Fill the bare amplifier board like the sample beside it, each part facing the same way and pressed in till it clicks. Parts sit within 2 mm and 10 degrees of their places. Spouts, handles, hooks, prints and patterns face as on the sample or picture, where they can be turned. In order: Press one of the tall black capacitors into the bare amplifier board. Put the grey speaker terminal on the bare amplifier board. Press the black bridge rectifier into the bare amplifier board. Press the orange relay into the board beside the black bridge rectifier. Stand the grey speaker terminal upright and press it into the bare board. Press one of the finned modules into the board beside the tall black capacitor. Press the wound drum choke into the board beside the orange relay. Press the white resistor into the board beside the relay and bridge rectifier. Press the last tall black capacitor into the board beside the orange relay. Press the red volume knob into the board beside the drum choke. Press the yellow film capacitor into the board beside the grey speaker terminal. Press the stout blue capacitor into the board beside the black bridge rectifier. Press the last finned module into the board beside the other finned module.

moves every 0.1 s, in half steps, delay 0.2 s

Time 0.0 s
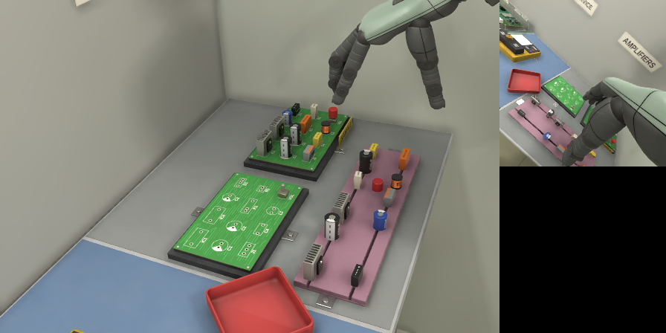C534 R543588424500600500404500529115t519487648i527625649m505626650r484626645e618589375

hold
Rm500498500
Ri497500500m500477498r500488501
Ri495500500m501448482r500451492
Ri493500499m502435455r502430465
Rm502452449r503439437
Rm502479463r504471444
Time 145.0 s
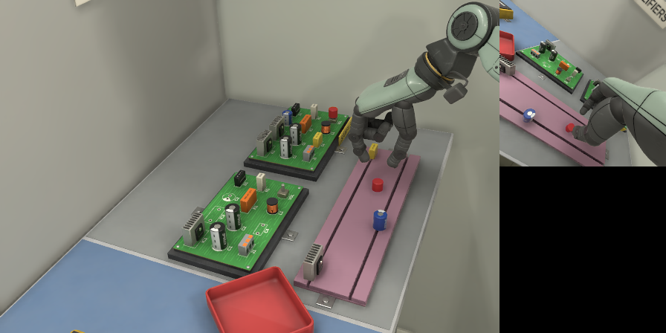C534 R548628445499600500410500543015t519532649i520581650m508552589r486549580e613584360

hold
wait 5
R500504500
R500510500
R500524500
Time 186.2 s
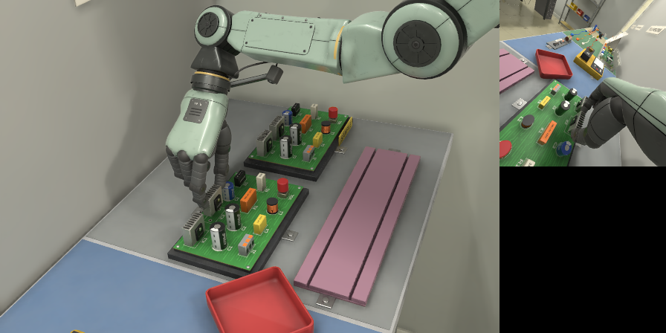C534 R474631431500600500457500410023t520526649i520583650m508554576r486551567e553560412

R500510500
R500508500
R501512498
R501514498
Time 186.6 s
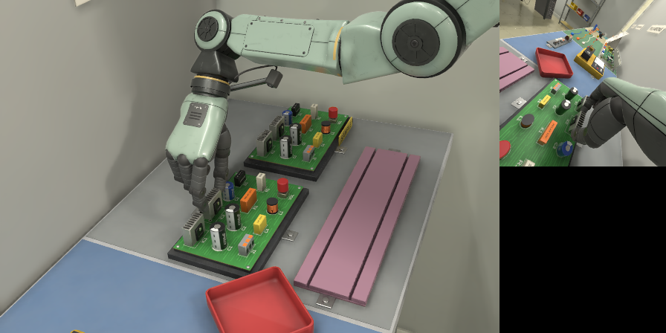C534 R474633431500600500457500410022t520527649i520583650m508554576r486551567e552560412

R503518499
R504520498
R504522498
hold
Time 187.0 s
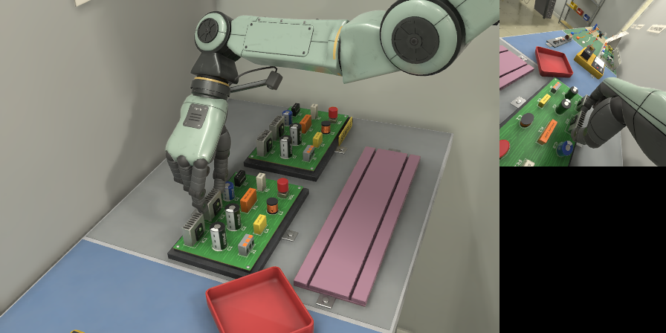C534 R474633431499600500456500410022t520527649i520583650m508554576r486551567e552559412

R504520498
hold
hold
R505524496t502530491i505469490
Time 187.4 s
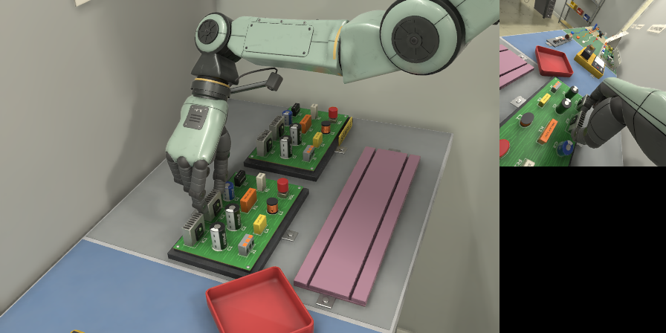C534 R474634431499600500456500410022t520527649i520583650m508554576r486551567e552559413

R507530497t502532490i505468489
R507532497
R507534497
Rm500501500
hold
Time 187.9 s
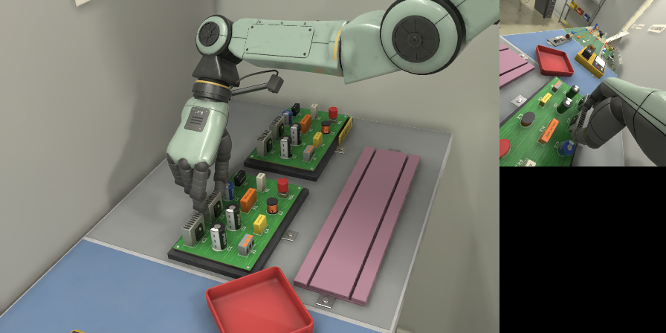C534 R474635431499600500456500410022t520527648i520583650m508554576r486551567e552559413

hold
R504518498t502527493i505472492
R501508498t502524494i504475493
R501502498t502522495i504477494
